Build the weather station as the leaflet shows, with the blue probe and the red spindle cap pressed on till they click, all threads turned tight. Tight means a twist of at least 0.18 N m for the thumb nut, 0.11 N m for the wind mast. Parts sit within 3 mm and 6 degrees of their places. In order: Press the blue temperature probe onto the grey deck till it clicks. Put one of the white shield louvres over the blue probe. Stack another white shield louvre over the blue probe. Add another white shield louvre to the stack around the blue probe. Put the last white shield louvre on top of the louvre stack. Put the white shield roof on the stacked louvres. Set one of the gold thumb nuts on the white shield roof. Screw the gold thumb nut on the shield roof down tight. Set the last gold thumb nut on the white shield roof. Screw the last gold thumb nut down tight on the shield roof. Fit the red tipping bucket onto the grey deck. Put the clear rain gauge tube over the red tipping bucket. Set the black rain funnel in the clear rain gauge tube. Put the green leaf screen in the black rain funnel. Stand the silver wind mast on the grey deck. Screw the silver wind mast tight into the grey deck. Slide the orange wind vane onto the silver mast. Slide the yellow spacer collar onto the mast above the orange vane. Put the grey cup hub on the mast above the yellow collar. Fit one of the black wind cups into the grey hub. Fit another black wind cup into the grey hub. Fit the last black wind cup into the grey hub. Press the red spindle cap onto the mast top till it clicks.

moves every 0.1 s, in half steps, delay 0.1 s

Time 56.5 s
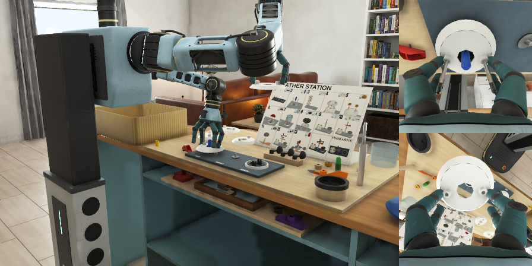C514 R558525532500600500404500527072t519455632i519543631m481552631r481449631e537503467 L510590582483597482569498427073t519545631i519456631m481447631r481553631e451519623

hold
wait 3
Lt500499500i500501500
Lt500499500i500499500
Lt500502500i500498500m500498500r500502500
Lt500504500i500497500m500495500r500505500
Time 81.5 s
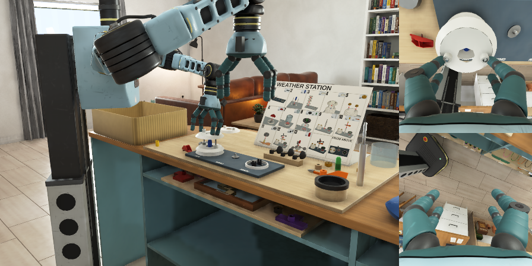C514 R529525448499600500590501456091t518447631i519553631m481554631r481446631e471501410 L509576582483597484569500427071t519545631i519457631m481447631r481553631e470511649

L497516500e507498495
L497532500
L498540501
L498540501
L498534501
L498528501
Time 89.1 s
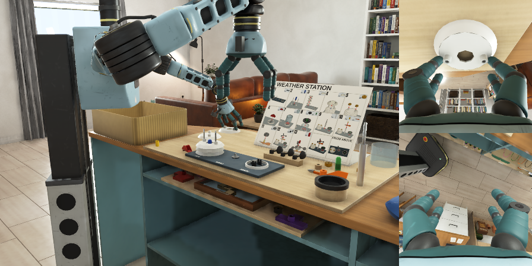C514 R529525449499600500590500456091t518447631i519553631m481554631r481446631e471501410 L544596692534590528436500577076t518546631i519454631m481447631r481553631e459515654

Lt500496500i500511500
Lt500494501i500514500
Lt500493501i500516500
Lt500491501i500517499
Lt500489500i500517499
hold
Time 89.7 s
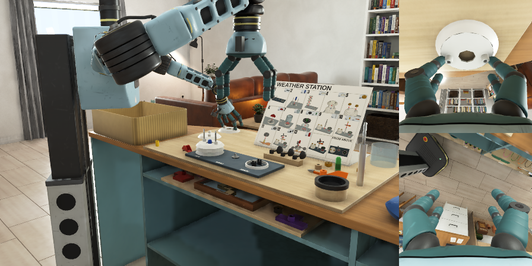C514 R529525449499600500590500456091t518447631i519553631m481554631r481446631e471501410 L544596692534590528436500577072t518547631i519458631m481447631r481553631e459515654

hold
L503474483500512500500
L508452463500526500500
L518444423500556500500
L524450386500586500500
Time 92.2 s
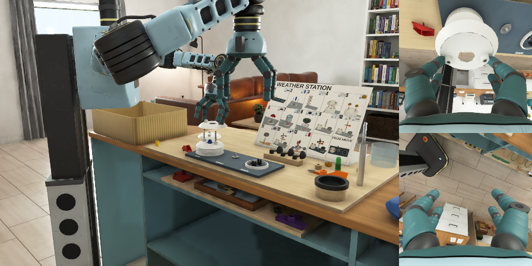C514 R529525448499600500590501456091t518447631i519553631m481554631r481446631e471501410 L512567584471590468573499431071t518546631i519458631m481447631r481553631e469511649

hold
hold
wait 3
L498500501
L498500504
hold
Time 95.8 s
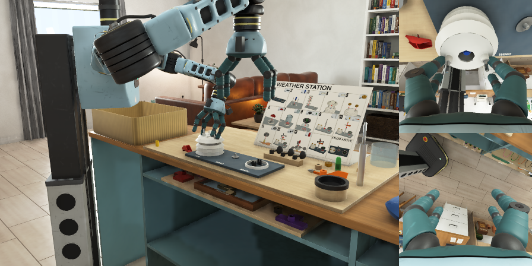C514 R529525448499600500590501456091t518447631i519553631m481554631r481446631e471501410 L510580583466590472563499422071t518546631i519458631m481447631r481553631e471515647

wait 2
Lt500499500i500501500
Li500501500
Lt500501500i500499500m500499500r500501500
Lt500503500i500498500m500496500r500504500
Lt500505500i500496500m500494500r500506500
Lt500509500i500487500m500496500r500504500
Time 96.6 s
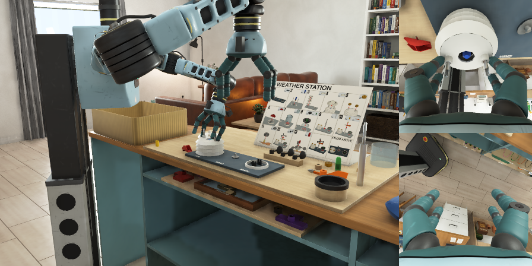C514 R529525448499600500590501456091t518447631i519553631m481554631r481446631e471501410 L510581583466590472563499422076t518548631i519456631m481446631r481554631e471516647

Lt500506500i500489500m500501500r500499500
Li500493500
Lm500503500r500497500
hold
L498494501
L498464501
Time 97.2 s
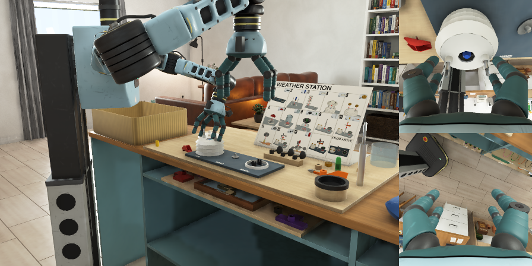C514 R529525448499600500590501456091t518447631i519553631m481554631r481446631e471501410 L510581583466590472563499422094t518555631i519445631m481445631r481555631e471516647

L500436510502494499500
L503434542507466495500
L505454580511432492500
L507484613516402491500
L510504633517384490500
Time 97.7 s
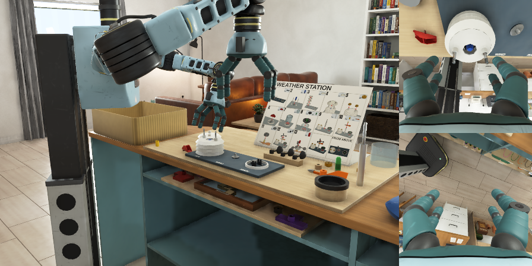C514 R530525448499600500590501456091t518447631i519553631m481554631r481446631e471501410 L511573588472591470573500432094t518555631i519445631m481445631r481555631e466512651

L511516639521378492500
L514518643524374495500
L515520642524374500500
L515520642525374504500
L515520642525374507500
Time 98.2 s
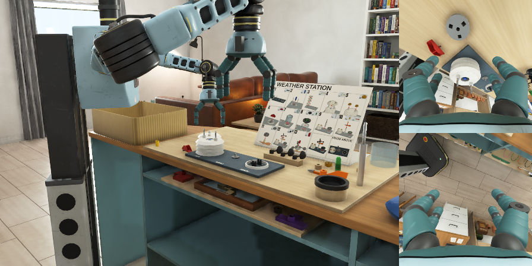C514 R529525449499600500590501456091t518447631i519553631m481554631r481446631e471501410 L514575614501596472600501507094t518555631i519445631m481445631r481555631e444508659

L517522640523374511500
L518522642520376515500
L519524644518378519500
L519528639515380521500e532502497
L518534628512388521500e546508492
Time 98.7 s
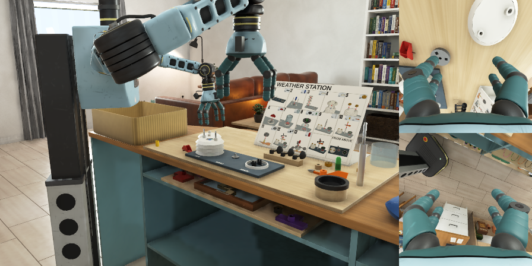C514 R529525449500600500590500456091t518447631i519553631m481554631r481446631e471501410 L518579643509599491561502579094t518555631i519445631m481445631r481555631e440507660

L514538598509410516500
L508538563507438510500
L503530532505466507500
hold
hold
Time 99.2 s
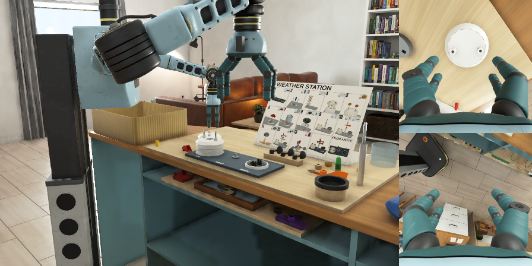C514 R529525449500600500590500456091t518447631i519553631m481554631r481446631e471501410 L520587661500600499508501600094t518555631i519445631m481445631r481555631e447509659

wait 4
L499498498
hold
hold
L497520495t500497501i500503501m500505501r500495501
L495544493t500493501i500509501m500511501r500489501
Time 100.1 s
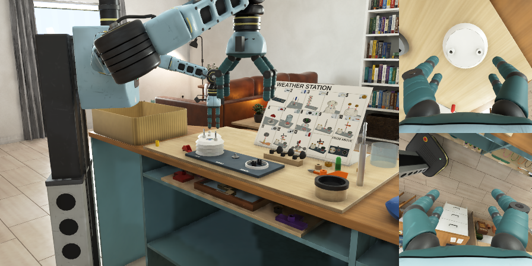C514 R529525449499600500590500456091t518447631i519553631m481554631r481446631e471501410 L520587662500600500506500600094t518555631i519445631m481445631r481555631e448509658

L495560493t500498500i500503500m500504501r500496501
L497558495t500501499i500498499m500497499r500503499
L496540498i500496499
L497522500m500496499r500504499
hold
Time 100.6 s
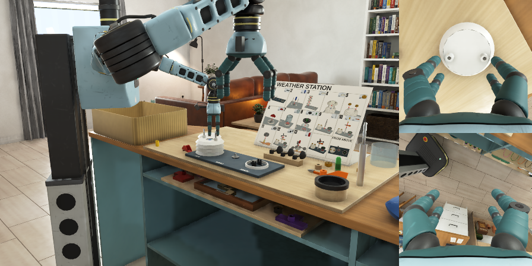C514 R529525449499600500590501456091t518447631i519553631m481554631r481446631e471501410 L520597661499600500506500600089t518553631i519448631m481448631r481552631e450512658

L497502500
hold
hold
Lt500491500i500510500
hold
Li500510500
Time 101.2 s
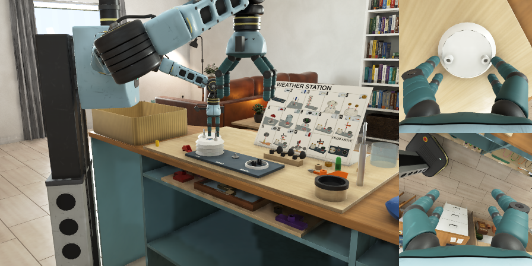C514 R529525449499600500590500456091t518447631i519553631m481554631r481446631e471501410 L520598661500600500506500600086t518551631i519448631m481447631r481553631e450512658

hold
Lt500497500i500509499
Lt500496501i500511499
Lt501494501i500513499
Lt501492501i500515499
Lt501490500i500515499
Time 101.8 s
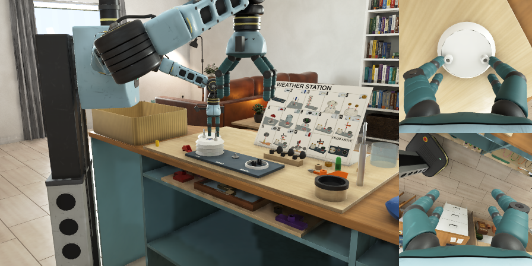C514 R529525449499600500590500456091t518447631i519553631m481554631r481446631e471501410 L520598661500600500506500600073t519547631i519457631m481447631r481553631e450512658

Lt500488499i500516499
hold
hold
hold
Lt499508501i500490501
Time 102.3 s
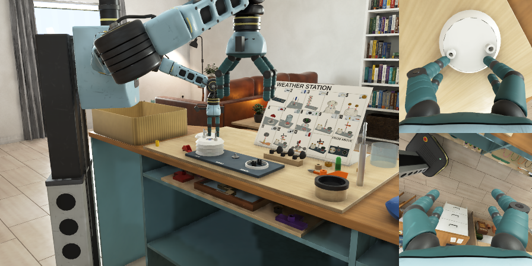C514 R529525449499600500590500456091t518447631i519553631m481554631r481446631e471501410 L520598661500600500506500600052t519537630i519468630m481447631r481553631e450512658

hold
Lt500509500i500484501m500507500r500493500
L499494498t500513499i500483500m500499500r500501500
L499488498t500510500m500499500r500501500
L497484500m500497500r500503500
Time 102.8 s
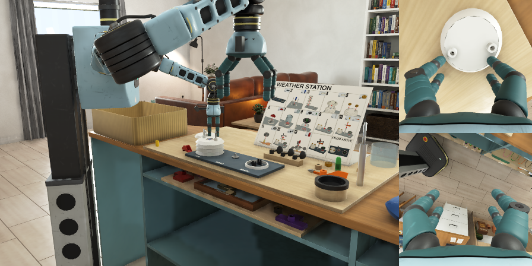C514 R529525449499600500590500456091t518447631i519553631m481554631r481446631e471501410 L520598661500600500506500600076t519547631i519455631m481450631r481550631e450512658

L496482501
L494482502500498500500
L491484504500494500500
L490488507500490500500
L487490509499488498500
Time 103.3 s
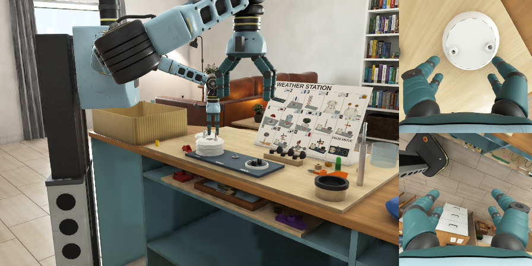C514 R529525449499600500590501456091t518447631i519553631m481554631r481446631e471501410 L520595661500600500505500600091t518554631i519447631m481447631r481553631e448511658

L486492508499486498500
L484494509500486500500
L484500509500486500500
L486506508500488500500
L489520505
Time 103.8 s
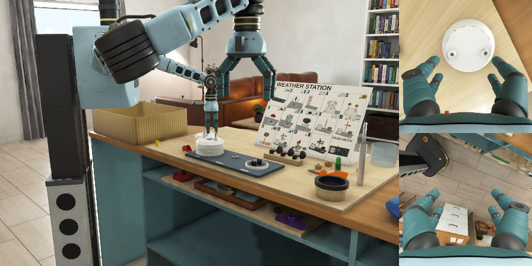C514 R529525449499600500590500456091t518447631i519553631m481554631r481446631e471501410 L517593663500600500496500600091t518554631i519447631m481447631r481553631e446510659

L492528503502494499500
L496526501
hold
L497506500500500500500
hold
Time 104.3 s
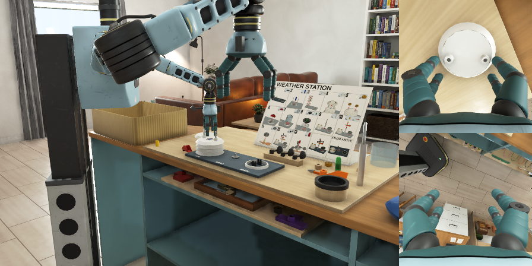C514 R529525449499600500590501456091t518447631i519553631m481554631r481446631e471501410 L516598664500600500491500600091t518554631i519447631m481447631r481553631e446511659

hold
hold
Lt500492500i500507500
Lt500490500i500510500
hold
Lt500495500
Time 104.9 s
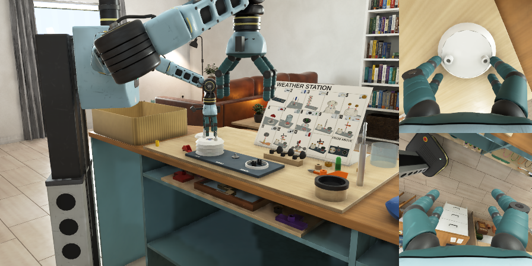C514 R529525449499600500590500456091t518447631i519553631m481554631r481446631e471501410 L516598664500600500492500600080t518548631i519452631m481447631r481553631e446511659

Lt500495499i500505500
Lt500494499i500508500
Lt500494499i500511499
Lt500494500i500514499
Lt500494501i500515499
Lt501494502i500517499
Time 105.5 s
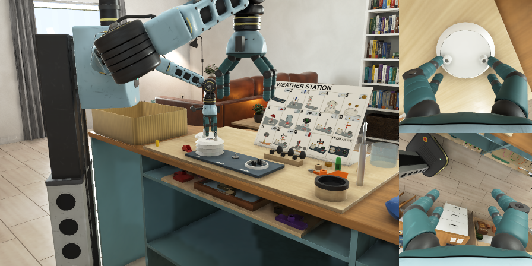C514 R529525449499600500590500456091t518447631i519553631m481554631r481446631e471501410 L516598664500600500492500600073t518545630i519455631m481447631r481553631e446511659

hold
hold
hold
hold
L507470490500510500500
L517440476500526500500
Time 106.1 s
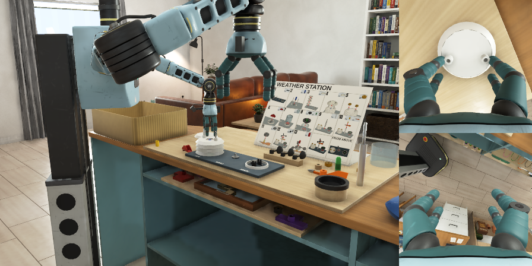C514 R529525449499600500590500456091t518447631i519553631m481554631r481446631e471501410 L516598664500600500492500600073t519547632i519458631m481447631r481553631e446511659

L539414448500558500500
L557406418500588500500
L561410390500612500500e551488488
L554418373500622500500e554488486
L533430358500626500500e551486485
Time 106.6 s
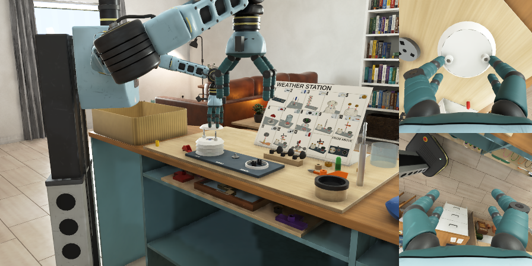C514 R529525449500600500590500456091t518447631i519553631m481554631r481446631e471501410 L524584653500600500531500595073t519547632i519458631m481447631r481553631e449509658

L516442348500626500500
L498450339498624501500
L490458335498624501500
L482462334498622501500
L476464335498622501500
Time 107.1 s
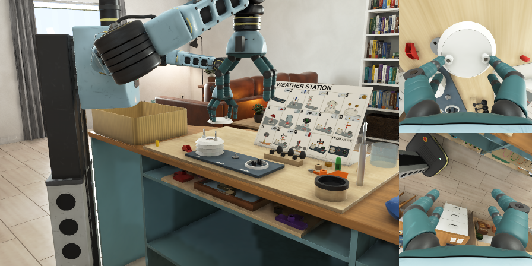C514 R529525449499600500590500456091t518447631i519553631m481554631r481446631e471501410 L528572624500600500592500539073t519547632i519458631m481447631r481553631e459507655

L460470342498622501500e558496468
L440476351498624501500e552492470
L419488366498622501500
L406500386498614501500
L419516418497588502500
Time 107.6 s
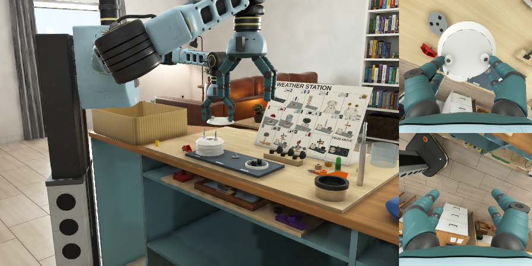C514 R529525448499600500590501456091t518447631i519553631m481554631r481446631e471501410 L521567593500600501591500458073t519547632i519458631m481447631r481553631e469506650

L441528449497558502500
L467528474497530502500
hold
hold
hold
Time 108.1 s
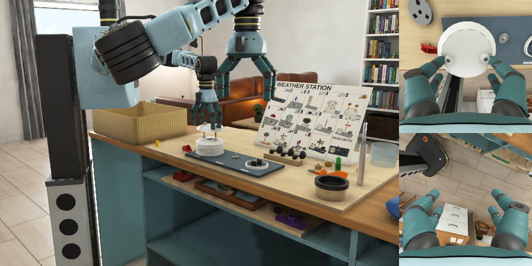C514 R529525448499600500590501456091t518447631i519553631m481554631r481446631e471501410 L510571582499600500566500425073t519547632i519458631m481447631r481553631e472508648

L497500500
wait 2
L495502503499500498500
L491504504496502498500
L491508504
L492510503
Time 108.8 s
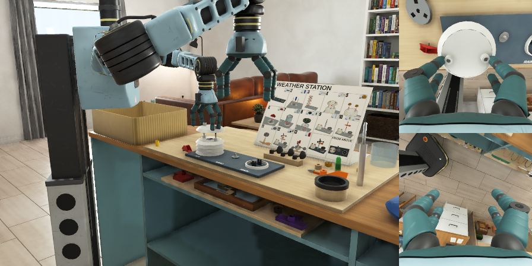C514 R529525448499600500590501456091t518447631i519553631m481554631r481446631e471501410 L510571582500600499566499425073t519547632i519458631m481447631r481553631e471509648

L497514502
L498514501
L498514501
L498514501
L498514501
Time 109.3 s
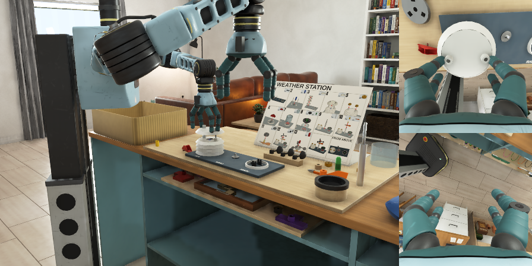C514 R529525448499600500590501456091t518447631i519553631m481554631r481446631e471501410 L509574582500600498565498424073t519547632i519458631m481447631r481553631e470510649

L498512501
L497508500
L497506500
L498506501
L498508501
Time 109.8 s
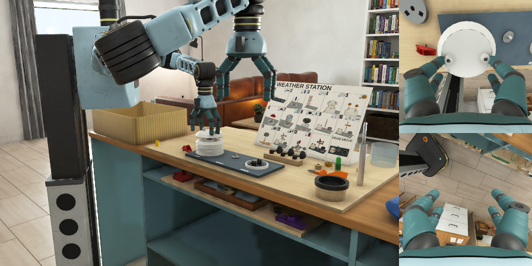C514 R529525448499600500590501456091t518447631i519553631m481554631r481446631e471501410 L509576582500600498565498424073t519547632i519458631m481447631r481553631e471511648

L498498501
hold
L498498501t498496499i500498501
Lt498494498
Lt498492497i500498501
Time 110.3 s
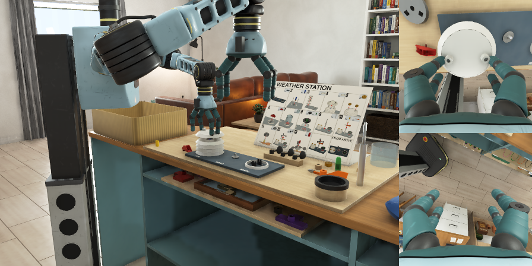C514 R529525448499600500590501456091t518447631i519553631m481554631r481446631e471501410 L509576582500600498565498424073t519547632i519457631m481447631r481553631e471511649

Lt499492498i500501501
Lt500492500i500505501
Lt501494502i500508500
L495500503500500497500
hold
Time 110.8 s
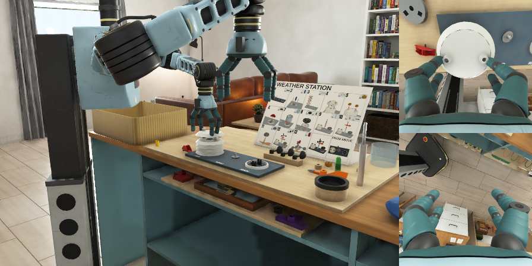C514 R529525448499600500590501456091t518447631i519553631m481554631r481446631e471501410 L509576582500600498565498424073t517543630i519454632m481447631r481553631e471511648

L496502501t501502501i500504499
Lt502502501i500506498
Lt502501501
L500500500t502498501i500507499
Lt500495500
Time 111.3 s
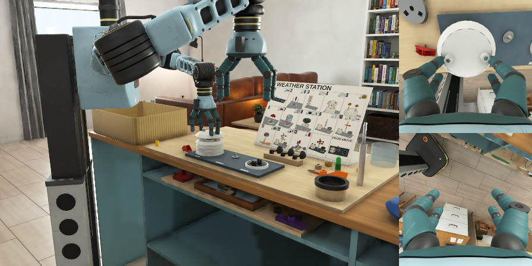C514 R529525448499600500590501456091t518447631i519553631m481554631r481446631e471501410 L509577582501600498565498424074t520547632i519457630m481447631r481553631e470511649

Lt499492499i500507501
L501500502
Li500501501
L498500504i500503502
L496502505i500505502
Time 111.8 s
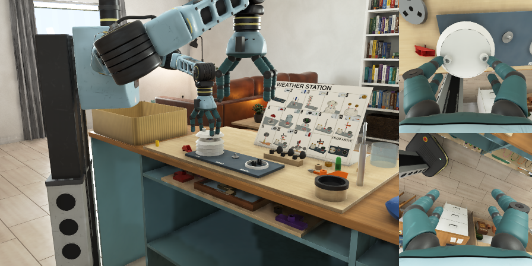C514 R529525448499600500590501456091t518447631i519553631m481554631r481446631e471501410 L509577582501600498565498424073t519544631i519455631m481447631r481553631e471511648

L495506503i500508502
L497510502i500511500
L497514502i500511499
L498514501
L498512501
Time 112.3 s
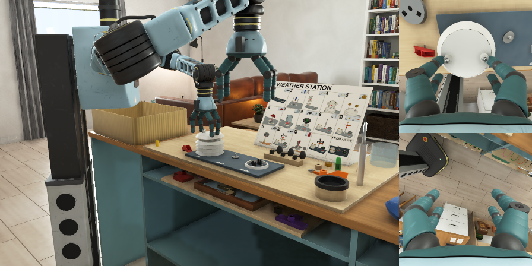C514 R529525448499600500590501456091t518447631i519553631m481554631r481446631e471501410 L509578582501600498565498424072t519544631i519456632m481447631r481553631e470511648

L498508501
hold
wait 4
L498502504
L496502505
hold
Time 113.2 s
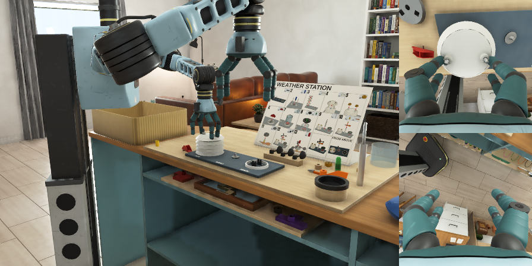C514 R529525448499600500590501456091t518447631i519553631m481554631r481446631e471501410 L509580582501600498565498424072t519545631i519456631m481447631r481553631e471512648

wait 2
Lt500496500i500501500
Lt500499500i500499500
Lt500502500i500498500m500498500r500502500
Lt500504500i500497500m500496500r500504500
Lt500510500i500489500m500493500r500507500
Lt500509500i500487500m500497500r500503500
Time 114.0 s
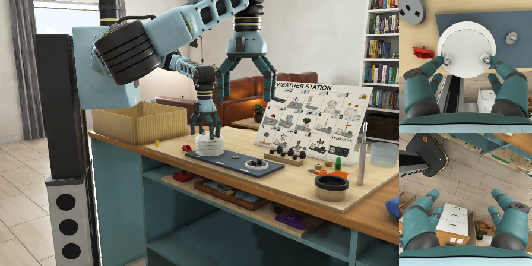C514 R529525448499600500590501456091t518447631i519553631m481554631r481446631e471501410 L509580582501600498565498424077t519548631i519455631m481445631r481555631e470512648

Lt500505500m500502500r500498500
Li500497499
Lt500499500
Li500501500
L497486502
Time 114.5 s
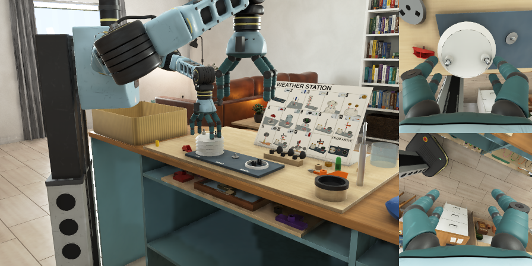C514 R529525448499600500590501456091t518447631i519553631m481554631r481446631e471501410 L509580582501600498565498424095t519556631i519444631m481445631r481555631e470512649

L497458507
L496426522500498500500
L493404552500492500500
L489390581501488502500
L486386604501484502500
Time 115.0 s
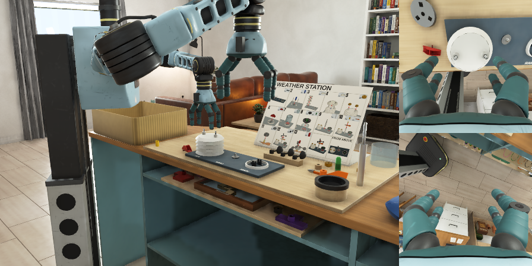C514 R529525448499600500590501456091t518447631i519553631m481554631r481446631e471501410 L509569586501600498567497426094t519555631i519445631m481445631r481555631e467509651

L484386615501484502500
L483386618501482502500
L485388619501482502500
L485386619504482502500
L483388618504482502500
